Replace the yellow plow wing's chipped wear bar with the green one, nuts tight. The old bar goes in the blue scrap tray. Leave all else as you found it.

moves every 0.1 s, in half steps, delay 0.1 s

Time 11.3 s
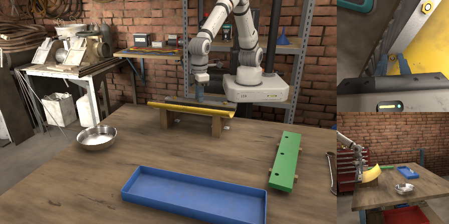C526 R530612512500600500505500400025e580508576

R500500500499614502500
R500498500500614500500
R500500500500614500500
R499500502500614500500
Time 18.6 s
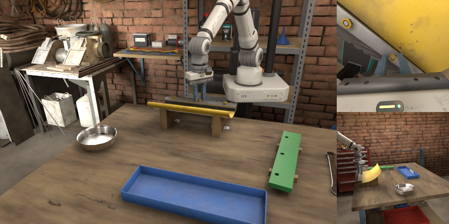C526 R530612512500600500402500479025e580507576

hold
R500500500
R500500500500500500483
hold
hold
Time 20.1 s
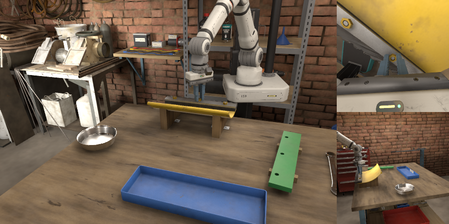C526 R530612512500600500419500442016e580507576

R500500500500382500500
R500500500500382500500
R500500500500382500500
R500500500501384498500
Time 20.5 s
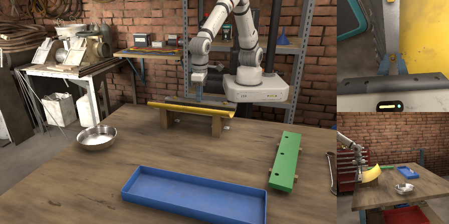C526 R530612512500600500489500401016e581507576

R500500500501384498500
R501500498501382498500
R501500498498382499500
R501500498498382499500
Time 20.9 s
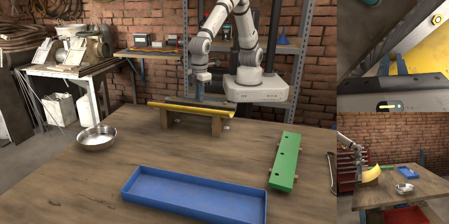C526 R530612513500600501566500425016e581507576

R501500498500382500500
R501500498501382498500
R501500498501382498500
R501500498498382499500
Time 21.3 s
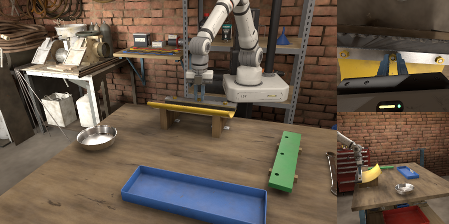C526 R530612513500600501600500499016e581507576

R501500498498384499500
R501500498501384498500
R501500498501382498500
R501500498498382499500
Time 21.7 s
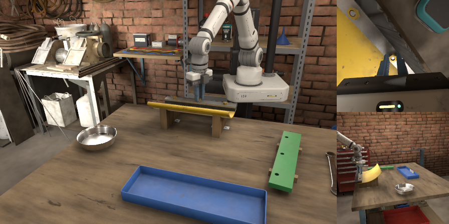C526 R530612513500600501569500573016e581507576

R501500498498382499500
R501500498500382500500
R501500498500390500510
R501500498501430498509
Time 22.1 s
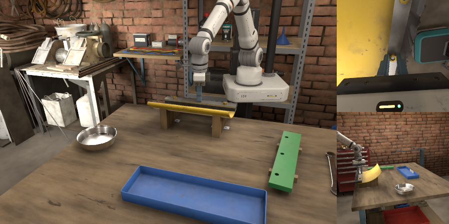C526 R530612512499600500492500600016e581507576

R501500498501472498500
hold
R499498502500508500500
R499498502499544502500
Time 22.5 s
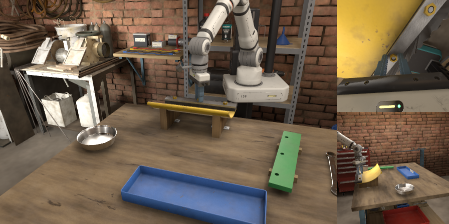C526 R530612512500600500471500596025e580507576

R500500500499586502500
R502500501500608500500
R500500500500614500500
R500500500500614500500
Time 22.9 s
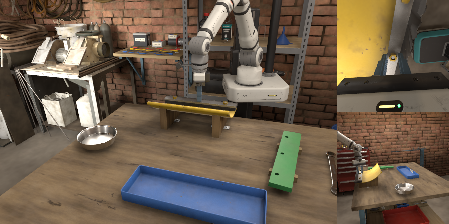C526 R530612512500600500530500595025e581507576

R500500500500614500500
R500500500500612500500
R500498500500612500500
R500498500500614500500
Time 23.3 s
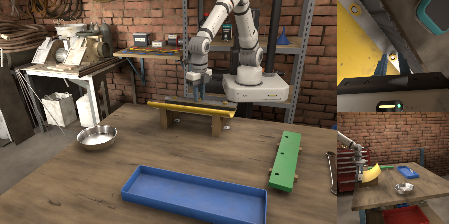C526 R530612512500600500589500545025e580507576

R499500502500614500500
R499500502502614501500
R500500500502612501500
R501500498500612500500
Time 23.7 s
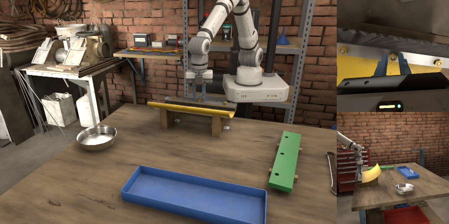C526 R530612512500600500594500466025e580507576

R500500500500614500500
R499498502500614500500
R500498500499614502500
R500500500499614502500
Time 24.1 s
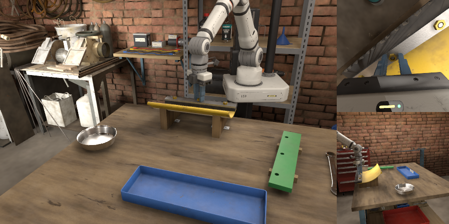C526 R530612512500600500541500409025e581507576

R502500501500612500500
R500500500500612500500
R500500500500614500500
R500500500500614500500
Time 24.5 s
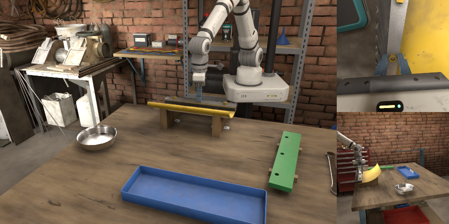C526 R530612512500600500463500407025e581507576

R500500500500614500500
R500500500500614500500
R500498500500612500500
R500498500500612500500
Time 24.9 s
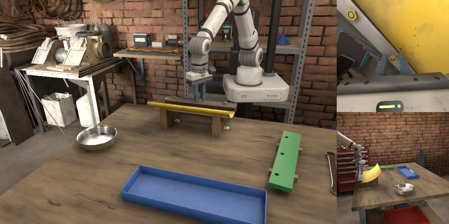C526 R530612512500600500407500463025e580507576

R500500500500606500500
R500500500502570501500
hold
R500500500500504500500
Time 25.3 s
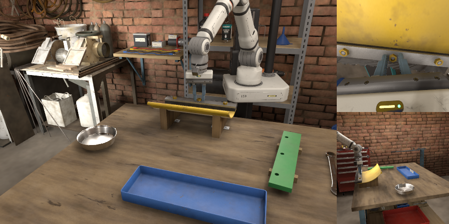C526 R530612512500600500403500522025e580507576

R500500500500500500483
hold
hold
hold
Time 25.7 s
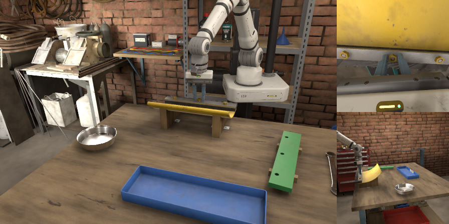C526 R530612512500600501403500523017e580507576

hold
hold
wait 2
R501500503498454499500
R501500503498406499500
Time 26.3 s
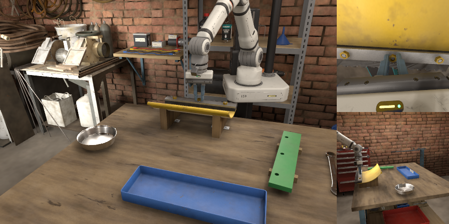C526 R530612512500600500401500512016e580507576

R501500503500384500500
R499500502500382500500
R499500502500382500500
R499500502500382500500
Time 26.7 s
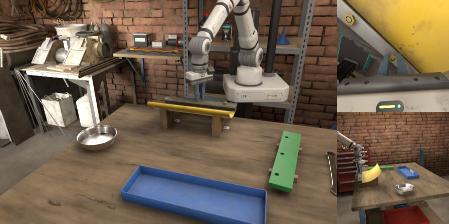C526 R530612512500600500424500435016e581507576

R497500501500382500500
R497500501500382500500
R497500501500382500500
R498500499500382500500
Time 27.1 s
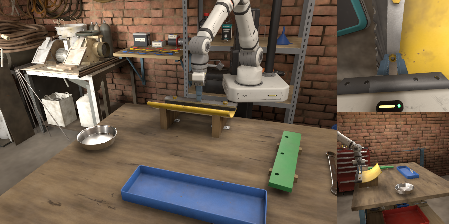C526 R530612512500600500497500400016e581507576

R498500499500382500500
R496500498500382500500
R496500498500382500500
R497500497500382500500
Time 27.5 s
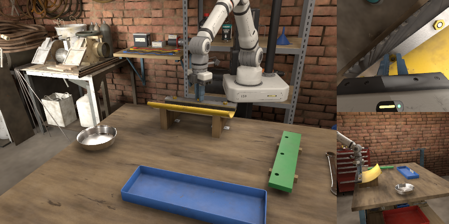C526 R530612513500600500572500431016e581507576

R499500497500382500500
R499500497500382500500
R500500496500382500500
R500500496498382499500
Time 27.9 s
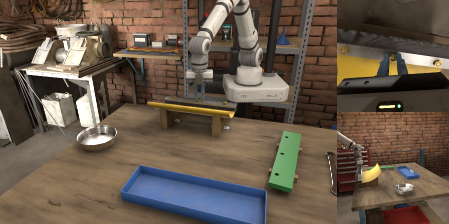C526 R530612513500600500600500507016e581507576

R500500496498382499500
R502500496498382499500
R502500496500382500500
R502500496500382500500
